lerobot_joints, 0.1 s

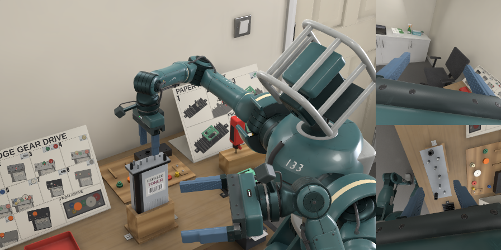R joints 115 72 -94 114 -75 104 30, 380 -329 321, 1 0 -100, 24 -97 0, 60. L joints 69 59 -9 120 -113 77 29, 474 295 598, 95 -30 -11, -30 -95 7, 110. Torso joints 367. Base. Camera 698 946 1184, -28 -81 -52, -94 33 0
{"right_j1.pos": 114.7, "right_j2.pos": 71.6, "right_j3.pos": -94.0, "right_j4.pos": 114.2, "right_j5.pos": -75.3, "right_j6.pos": 103.9, "right_j7.pos": 29.9, "right_grip.pos": 55, "left_j1.pos": 68.5, "left_j2.pos": 58.6, "left_j3.pos": -8.9, "left_j4.pos": 119.8, "left_j5.pos": -113.2, "left_j6.pos": 77.1, "left_j7.pos": 29.0, "left_grip.pos": 100, "t1.pos": 367.3, "forward.pos": 0.0, "left.pos": 0.0, "turn_left.pos": 0.0}

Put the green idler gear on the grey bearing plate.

{"right_j1.pos": 115.0, "right_j2.pos": 71.6, "right_j3.pos": -94.4, "right_j4.pos": 114.2, "right_j5.pos": -75.2, "right_j6.pos": 103.8, "right_j7.pos": 29.9, "right_grip.pos": 55, "left_j1.pos": 68.6, "left_j2.pos": 58.6, "left_j3.pos": -8.9, "left_j4.pos": 119.8, "left_j5.pos": -113.1, "left_j6.pos": 77.1, "left_j7.pos": 29.0, "left_grip.pos": 100, "t1.pos": 367.0, "forward.pos": 0.0, "left.pos": 0.0, "turn_left.pos": 0.0}
